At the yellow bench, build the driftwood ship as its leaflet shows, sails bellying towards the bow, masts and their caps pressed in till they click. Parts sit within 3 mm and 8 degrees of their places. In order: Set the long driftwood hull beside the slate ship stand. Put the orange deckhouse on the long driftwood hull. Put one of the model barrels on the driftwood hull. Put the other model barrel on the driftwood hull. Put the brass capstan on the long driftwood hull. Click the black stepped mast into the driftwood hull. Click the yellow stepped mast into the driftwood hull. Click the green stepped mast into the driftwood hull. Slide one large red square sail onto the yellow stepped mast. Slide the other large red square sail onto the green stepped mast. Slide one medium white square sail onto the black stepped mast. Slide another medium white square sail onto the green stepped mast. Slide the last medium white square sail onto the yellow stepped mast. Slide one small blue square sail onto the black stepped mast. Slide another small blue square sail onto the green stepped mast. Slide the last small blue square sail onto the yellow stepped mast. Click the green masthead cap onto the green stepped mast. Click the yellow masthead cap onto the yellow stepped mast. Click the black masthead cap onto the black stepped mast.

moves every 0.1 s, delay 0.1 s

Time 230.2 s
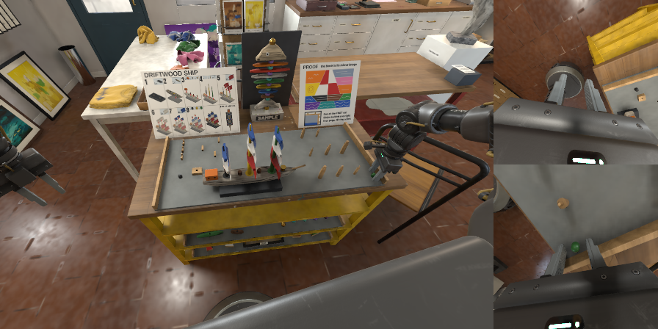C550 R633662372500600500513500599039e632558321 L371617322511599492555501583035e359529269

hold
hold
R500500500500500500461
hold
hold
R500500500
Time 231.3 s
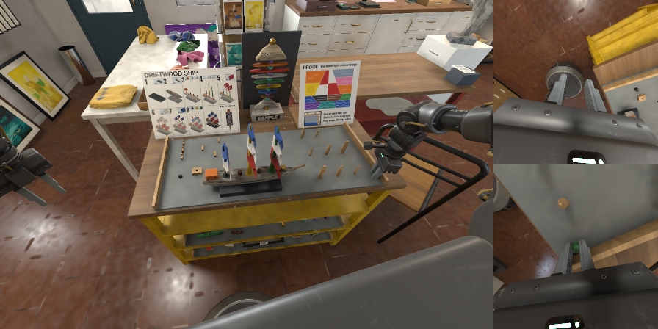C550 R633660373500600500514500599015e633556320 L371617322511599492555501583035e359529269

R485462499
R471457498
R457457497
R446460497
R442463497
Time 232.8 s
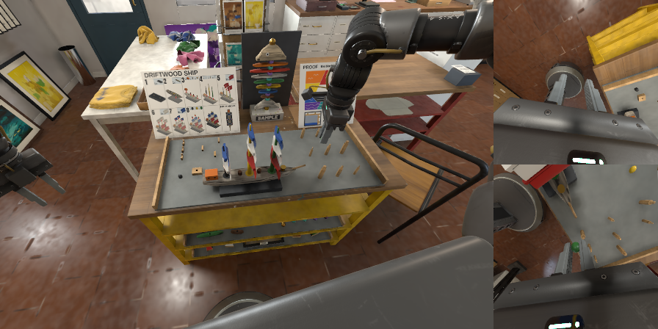C550 R559605369500600500514500599015e606519333 L371617322511599492555501583035e359529269

R444467497e454469506
R448471497e457477505
R458478497
R469485498
R479492499
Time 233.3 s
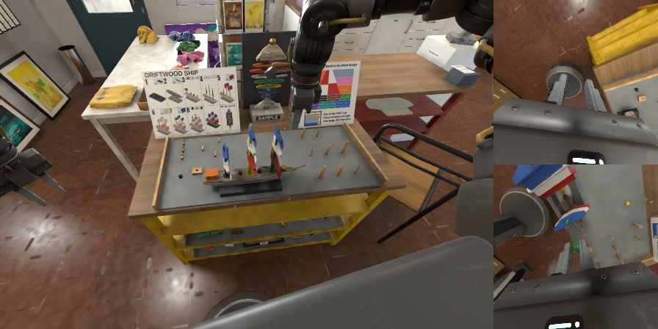C550 R535592367500600500514500599015e587508335 L371617322512599492555500583035e360529269

R486497499
R492500500
R496503500
R498503500
hold
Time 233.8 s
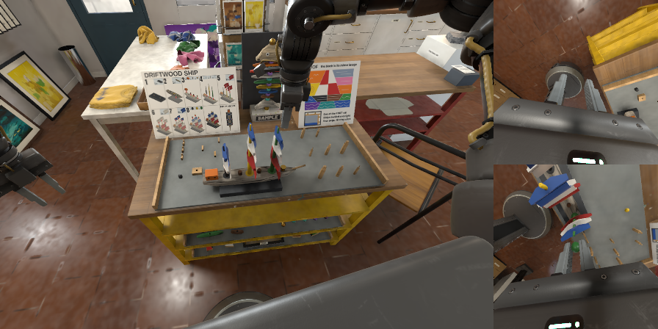C550 R531592367499600500514500599015e583508336 L371617322512599492555500583035e359529269

hold
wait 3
R499500500
R497501500
R495501500
R494502500
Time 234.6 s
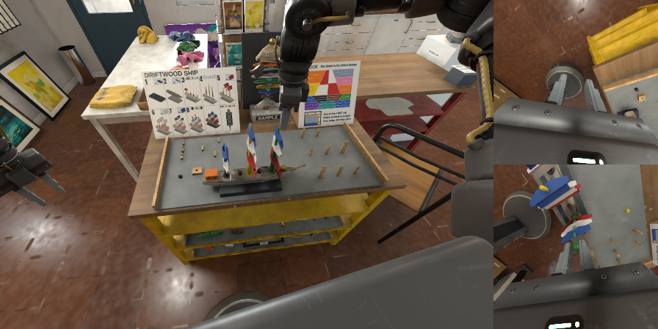C550 R530592367499600500513500599015e582508337 L371617322511599492555501583035e359529269

R494502501
R494502501
R495502500
R497504500
R499505500
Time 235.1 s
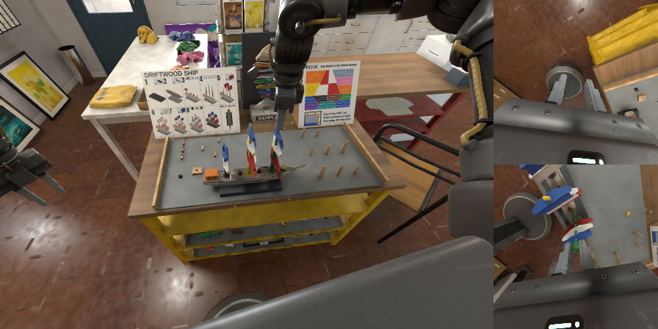C550 R527593367499600500513500599015e580509338 L371617322512599492555500583035e359529269

R500506500
R500506500
R500506500
R500506500
R500506499
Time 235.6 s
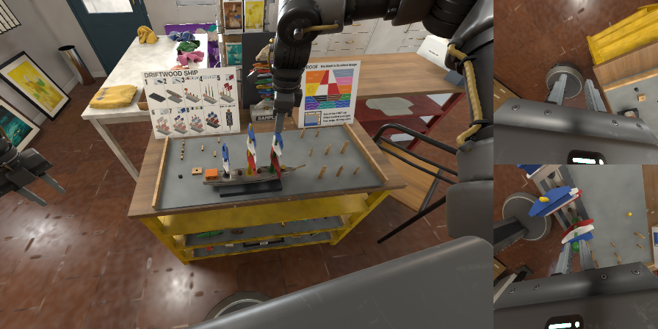C550 R527596368499600500513500599015e580510338 L371617322512599492555500583035e359529269

R501507499
R501506500
R500502500
R500500500
R500499500
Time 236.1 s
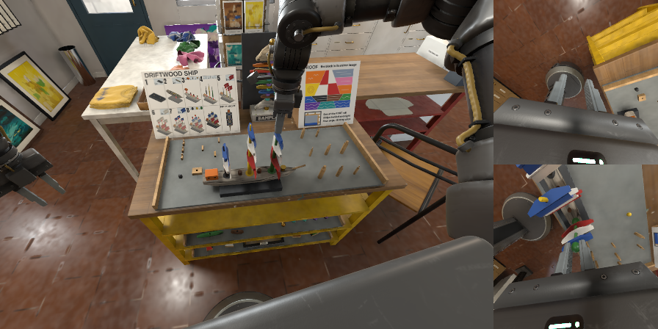C550 R527596367499600500513500599015e580511338 L371617322512599492555501583035e359529269

hold
hold
R500499499500500500523
hold
hold
hold
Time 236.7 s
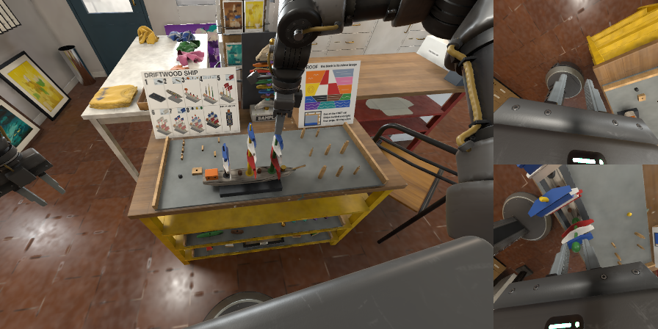C550 R527596367499600500513500599033e580510338 L371617322512599492555500583035e359529269

hold
hold
R500490500
R501479501
R501467505500502501500e497474486
R503466512500505503500e498474486
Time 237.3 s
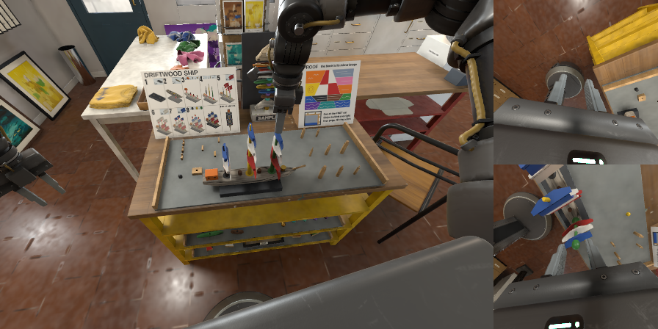C550 R527592368499600500513500599038e580508337 L371617322511599492555501583035e359529269

R507489528501511506500e505496497
R512519543502517508500e513525512
R515540552503520510500e516540518
R516546555504520510500e516543517
R515546552505520510500
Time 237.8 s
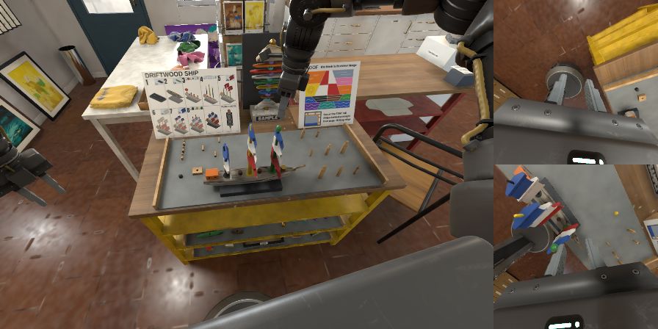C549 R531592383489599503534501594038e583511338 L371618322512599492555500583035e359529269

R514544550506520509500
R514543550506520508500
R514545550507520508500
R514548547507518507500
R513551543507517506500
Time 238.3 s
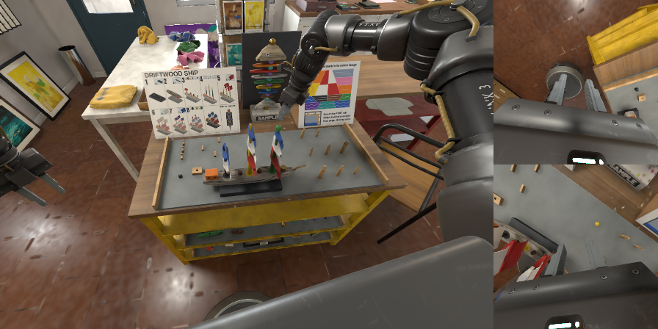C549 R538613408478596517563501578038e586531345 L371617322512599492555500583035e359529269

R510552535506514505500
R508553527505511504500
R505552518504507503500
R504548511503505502500
R502539506
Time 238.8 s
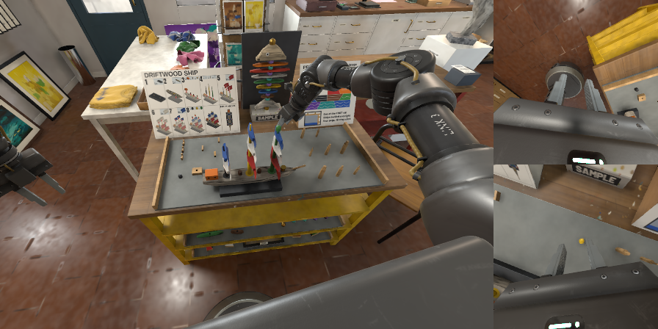C550 R543639424475592530578501563038e581553348 L371617322511599492555500583035e359529269

R501529502
R500519500
R499512500
R500508500
R500505500
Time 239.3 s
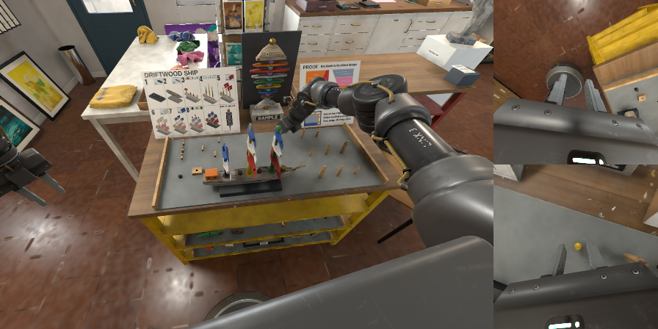C550 R543653426475592532579500561038e577564348 L371617322512599492555500583035e359529269

hold
hold
hold
R501508499
R501516500501501500500
R501520500
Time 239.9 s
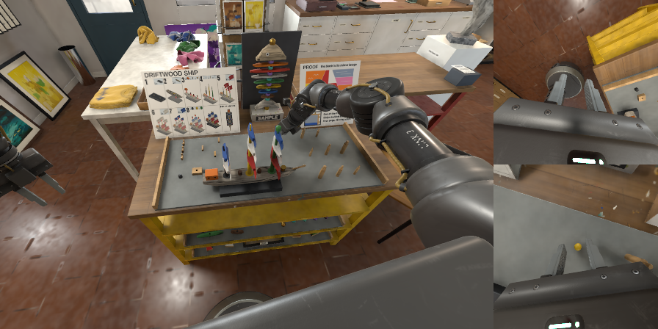C549 R543655426475591532580500561038e576566348 L371617322512599492555500583035e359529269

R500516500
R500509500
hold
hold
hold
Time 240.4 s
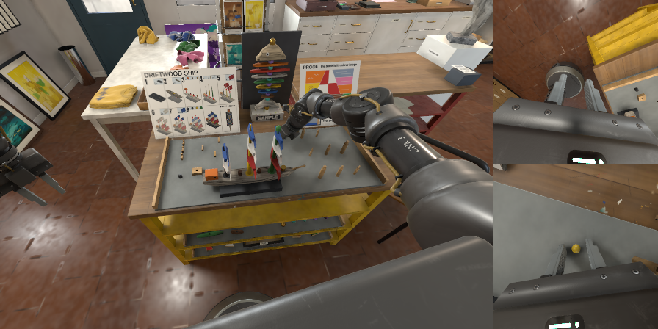C550 R543661426475591533580500560038e575570347 L371617322512599492555501583035e359529269

hold
R500500500500500500462
hold
R500500499
hold
hold
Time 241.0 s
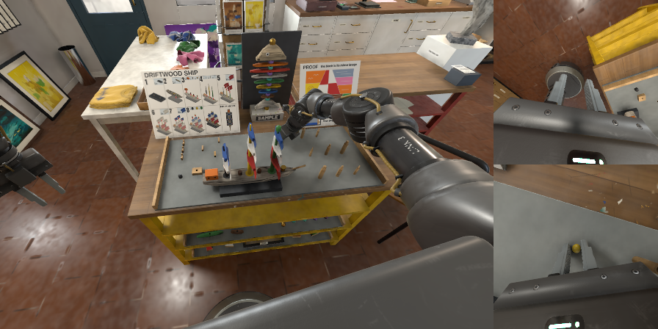C550 R544661426476591533580500560015e575569347 L371617322512599492555500583035e359529269

hold
R500495500
R500487500
R500474500
R500461500
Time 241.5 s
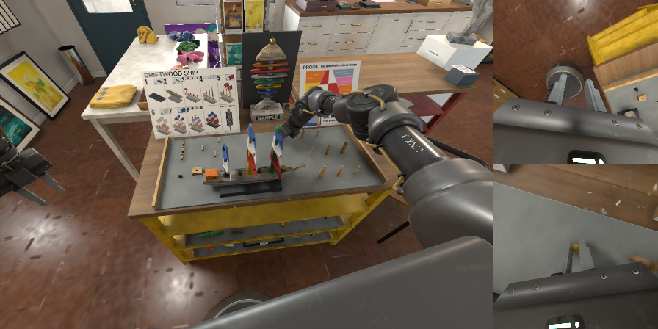C550 R543656426476591533580500560015e577566348 L371617322512599492555501583035e359529269

R500448499
R499441497
R495438492
R490440483
R485444473e518456492
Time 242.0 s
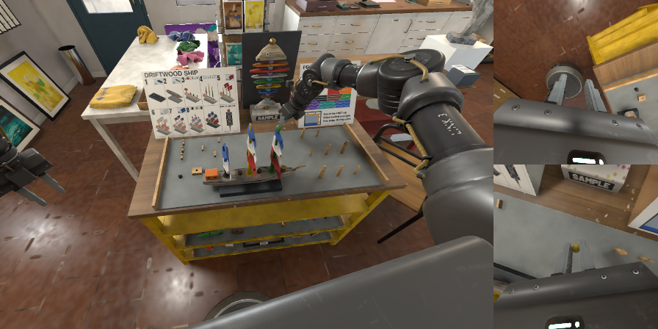C550 R542631424475591533580500560015e585550347 L371617322512599492555501583035e359529269

R481450464
R477456458
R474460454
R473463452
R473464452
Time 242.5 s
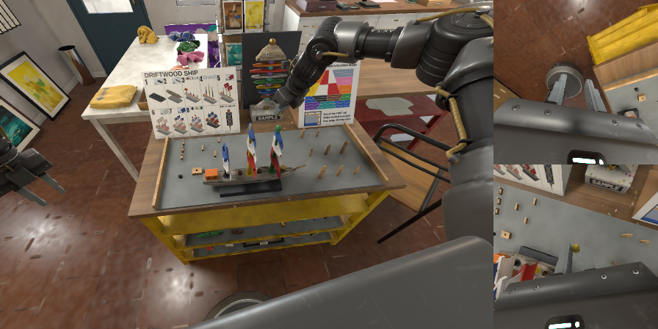C550 R530606403475591534580499560015e594529342 L371617322512599492555501583035e359529269

R473465452
R473465452
R473465451
R473465451e486469492
R474470453
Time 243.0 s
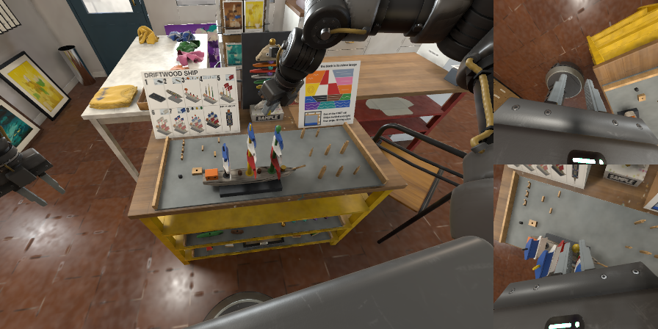C550 R518589381475591534580500560015e593519339 L371617322512599492555501583035e359529269

R475477457
R480489465
R485500475
R492507485
R496509493
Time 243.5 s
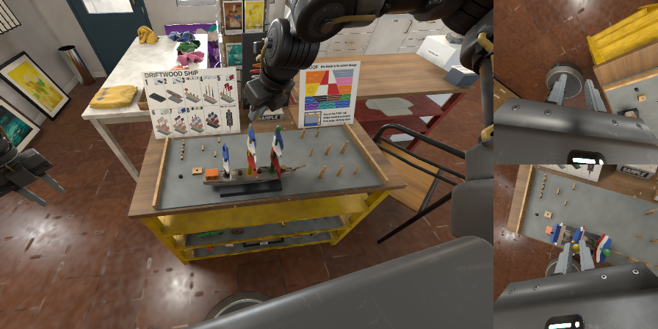C550 R508583363475591533580500560015e585509337 L371618322512599492555500583035e359529269

R499508497
R500507499
R500504499
hold
hold
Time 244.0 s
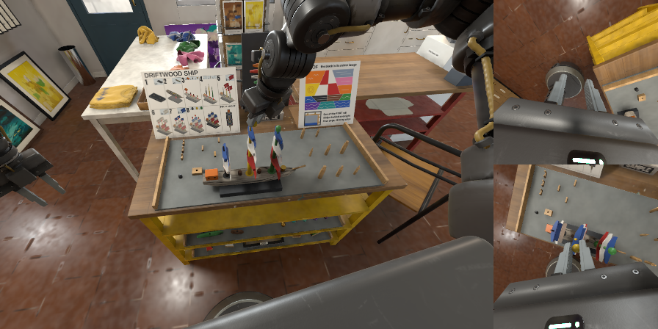C550 R508586363475591533580500560015e584511338 L371618322512599492555500583035e359529269

hold
R500500500
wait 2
R499500501
R498501503
R497501504
R497502504
R496502505
R496502505
